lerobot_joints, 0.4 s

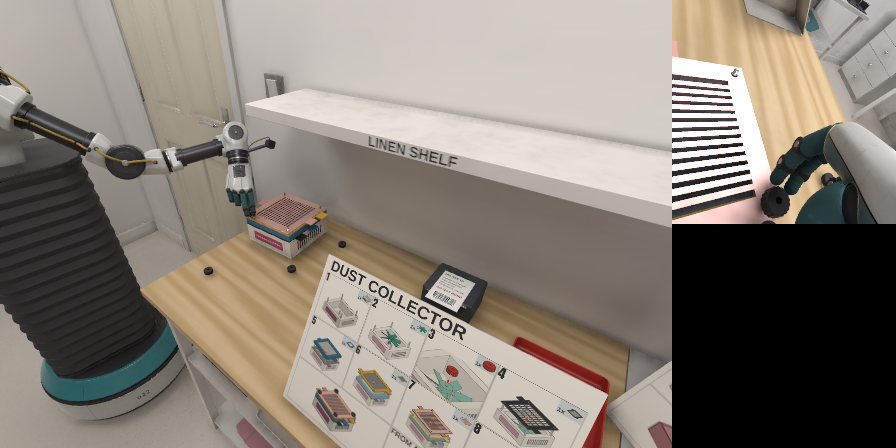R joints 42 22 53 -20 -105 100, 480 -535 118, 0 0 -100, -51 -86 0, 30, tips 15 25 124, 24 69 125, 6 69 125, -10 40 61, -21 40 56. Torso joints 376. Base. Camera 81 -1375 647, 56 62 -55, 74 -67 -1
{"j1.pos": 42.4, "j2.pos": 22.4, "j3.pos": 52.7, "j4.pos": -19.9, "j5.pos": -104.8, "j6.pos": 100.3, "grip.pos": 31, "thumb_x.pos": 15.4, "thumb_y.pos": 24.7, "thumb_z.pos": 123.9, "index_x.pos": 24.1, "index_y.pos": 69.1, "index_z.pos": 124.9, "middle_x.pos": 6.4, "middle_y.pos": 69.4, "middle_z.pos": 125.1, "ring_x.pos": -9.8, "ring_y.pos": 39.8, "ring_z.pos": 61.4, "little_x.pos": -21.5, "little_y.pos": 39.8, "little_z.pos": 56.2, "t1.pos": 375.8, "forward.pos": 0.0, "left.pos": 0.0, "turn_left.pos": 0.0}

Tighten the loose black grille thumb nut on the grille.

{"j1.pos": 22.1, "j2.pos": 31.0, "j3.pos": 81.9, "j4.pos": -4.3, "j5.pos": -88.3, "j6.pos": 63.8, "grip.pos": 33, "thumb_x.pos": 15.3, "thumb_y.pos": 23.4, "thumb_z.pos": 124.1, "index_x.pos": 24.1, "index_y.pos": 70.1, "index_z.pos": 124.9, "middle_x.pos": 6.4, "middle_y.pos": 70.0, "middle_z.pos": 125.1, "ring_x.pos": -9.9, "ring_y.pos": 39.8, "ring_z.pos": 64.9, "little_x.pos": -20.9, "little_y.pos": 39.4, "little_z.pos": 58.4, "t1.pos": 375.8, "forward.pos": 0.1, "left.pos": 0.2, "turn_left.pos": 0.0}
